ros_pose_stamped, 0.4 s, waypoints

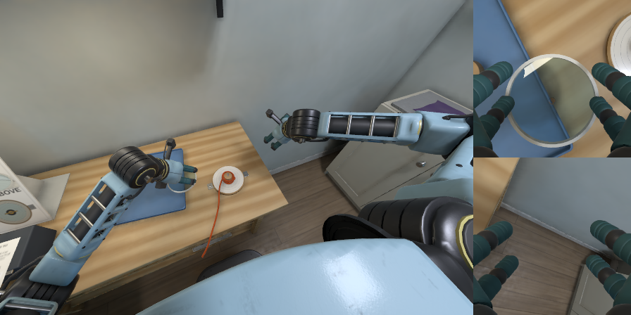R 482 -337 112, 62 -16 -76, 34 -82 45, 66, tips 19 -41 126, 19 41 125, -19 41 125, -19 -41 126. L 453 44 85, 40 -27 -88, -57 -82 -1, 68, tips 19 42 128, 19 -42 128, -19 -46 128, -19 46 128. Base. Camera 122 -28 554, 56 -22 -80, -36 -93 0
right_pose: {position: {x: 0.4824, y: -0.3371, z: 0.1116}, orientation: {x: 0.907, y: 0.245, z: 0.299, w: 0.169}}
right_gripper: {position: 0.0659}
right_thumb: {thumb_x: 0.0185, thumb_y: -0.0415, thumb_z: 0.1256}
right_index: {index_x: 0.0186, index_y: 0.0406, index_z: 0.1254}
right_middle: {middle_x: -0.0186, middle_y: 0.0414, middle_z: 0.1253}
right_ring: {ring_x: -0.0186, ring_y: -0.0415, ring_z: 0.1256}
left_pose: {position: {x: 0.4532, y: 0.0439, z: 0.0850}, orientation: {x: 0.925, y: -0.290, z: 0.236, w: 0.071}}
left_gripper: {position: 0.0684}
left_thumb: {thumb_x: 0.0186, thumb_y: 0.0423, thumb_z: 0.1276}
left_index: {index_x: 0.0186, index_y: -0.0423, index_z: 0.1283}
left_middle: {middle_x: -0.0186, middle_y: -0.0458, middle_z: 0.1281}
left_ring: {ring_x: -0.0186, ring_y: 0.0460, ring_z: 0.1281}
base: {forward: 0.0000, left: 0.0000, turn_left: 0.000}

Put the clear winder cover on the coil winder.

right_pose: {position: {x: 0.4823, y: -0.3372, z: 0.1113}, orientation: {x: 0.907, y: 0.245, z: 0.299, w: 0.168}}
right_gripper: {position: 0.0661}
right_thumb: {thumb_x: 0.0185, thumb_y: -0.0419, thumb_z: 0.1253}
right_index: {index_x: 0.0186, index_y: 0.0416, index_z: 0.1255}
right_middle: {middle_x: -0.0186, middle_y: 0.0419, middle_z: 0.1256}
right_ring: {ring_x: -0.0186, ring_y: -0.0419, ring_z: 0.1255}
left_pose: {position: {x: 0.4313, y: -0.0646, z: 0.0857}, orientation: {x: 0.905, y: -0.348, z: 0.228, w: 0.087}}
left_index: {index_x: 0.0186, index_y: -0.0427, index_z: 0.1283}
left_middle: {middle_x: -0.0186, middle_y: -0.0138, middle_z: 0.1211}
left_ring: {ring_x: -0.0186, ring_y: 0.0130, ring_z: 0.1211}
base: {forward: 0.0001, left: -0.0001, turn_left: 0.000}
